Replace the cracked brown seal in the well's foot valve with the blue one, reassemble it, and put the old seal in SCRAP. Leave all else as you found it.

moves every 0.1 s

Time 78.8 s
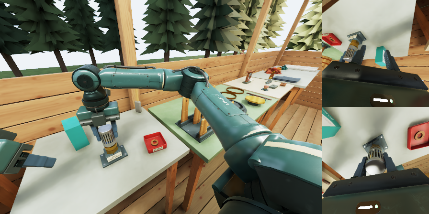C529 R449575329500600501597500523045e523527342 L422563296500588548400500499053e374519213

R500501499499556499500
R500501499499556500500e500492498
R500501499499556500500
R500501499499557500500
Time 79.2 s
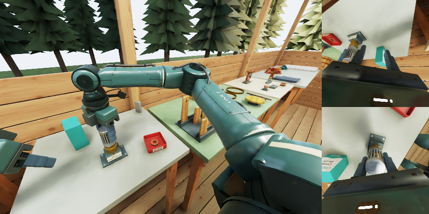C529 R449575329500600501583501444045e523524341 L422563296500588548400500499053e374519213

R499501499499557500500e500493498
R499501499499557500500
R499501499499556500500
R499501499499556500500e501493498
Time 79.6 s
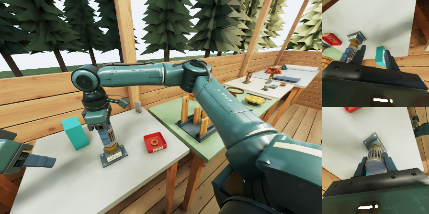C529 R449575329500600501513501401045e523521340 L422563296500588548400500499053e374519213

R499501500499556500500
R499501500499557500500
R499501500499557500500e499492497
R499501500500557500500
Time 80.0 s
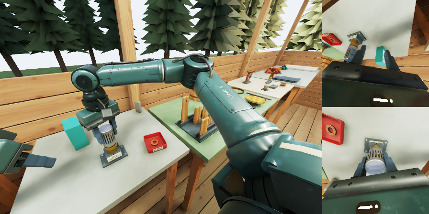C529 R449575329500600500435501424045e523518339 L422563296500588548400500499053e374519213

R499501500500556500500
R499501500500557500500e501492497
R499501500500557500500
R499502500500556500500e500489495
